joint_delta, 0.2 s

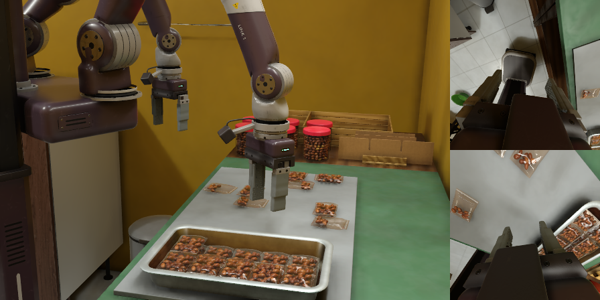R joints 72 25 39 91 -2 25 -57, 167 -543 880, -2 0 -100, -23 -97 0, 59. L joints -37 41 -3 120 0 22 37, 349 -32 919, 0 0 -100, 0 -100 0, 94. Torso joints 734. Base. Camera -606 -1205 1248, 68 68 -26, 71 -70 1

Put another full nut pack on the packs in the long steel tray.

R421555471438524535391500 L500500500499501501499500
